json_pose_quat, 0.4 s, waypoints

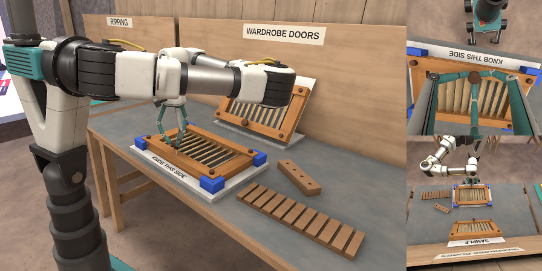R 357 -139 109, 0 0 -100, 56 83 0, 27, tips 0 -20 199, 17 10 199, -17 11 199. Base. Camera -345 -696 549, 77 48 -42, 53 -85 0
{"arm": {"position": [0.357, -0.139, 0.109], "rotation": [0.000, -0.295, -0.955, -0.002], "gripper": 0.027, "thumb": [0.000, -0.020, 0.199], "index": [0.017, 0.010, 0.199], "middle": [-0.017, 0.011, 0.199]}, "base": [0.000, 0.000, 0.000]}

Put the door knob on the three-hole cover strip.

{"arm": {"position": [0.358, -0.140, 0.098], "gripper": 0.012, "thumb": [0.000, -0.011, 0.197], "index": [0.004, 0.003, 0.194], "middle": [-0.005, 0.004, 0.195]}}
